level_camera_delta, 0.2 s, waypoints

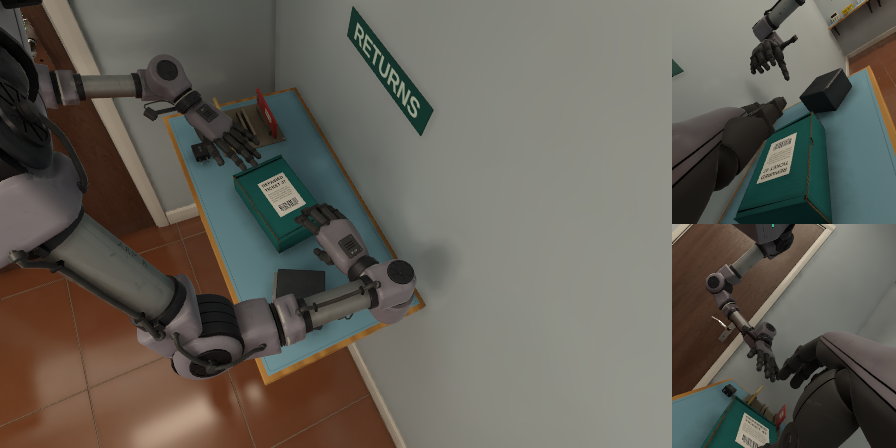R 50 724 386, -43 72 55, -47 -69 55, 70, tips 15 4 124, 24 89 125, 5 89 125, -15 89 122, -37 90 109. L -168 791 618, 27 95 -18, -78 33 53, 29, tips 56 -104 74, 30 -143 97, 5 -153 102, -20 -142 101, -44 -122 85. Base. Camera 912, 12 86 50, 99 -14 0

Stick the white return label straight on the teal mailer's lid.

done
